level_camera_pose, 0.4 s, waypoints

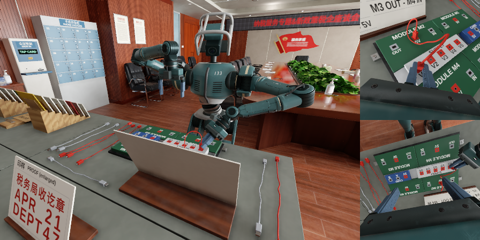R -44 207 843, 0 100 0, 89 0 -45, 110. L 107 434 725, -68 70 -22, -30 0 95, 15. Base. Camera 512, 0 38 92, 100 1 0
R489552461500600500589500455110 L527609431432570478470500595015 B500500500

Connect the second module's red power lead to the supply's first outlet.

R489552460500600500589500455110 L527613431433571478469501595000
